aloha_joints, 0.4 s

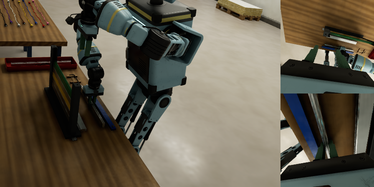R joints 89 2 -128 93 -107 54 11, 322 2 20, 0 -1 -100, 100 -1 0, 14. L joints 116 39 -84 92 102 -104 56, 477 208 458, 1 -1 -100, 0 -100 1, 58. Torso joints 504. Base. Camera 889 1297 946, -49 -72 -49, -87 46 20
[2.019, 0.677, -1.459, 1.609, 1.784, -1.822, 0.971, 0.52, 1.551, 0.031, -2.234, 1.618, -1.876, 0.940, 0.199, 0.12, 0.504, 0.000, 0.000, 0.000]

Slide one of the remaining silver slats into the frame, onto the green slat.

[2.019, 0.677, -1.459, 1.609, 1.784, -1.822, 0.971, 0.52, 1.657, 0.073, -2.169, 1.726, -1.803, 1.004, 0.190, 0.00, 0.504, 0.000, 0.000, 0.000]
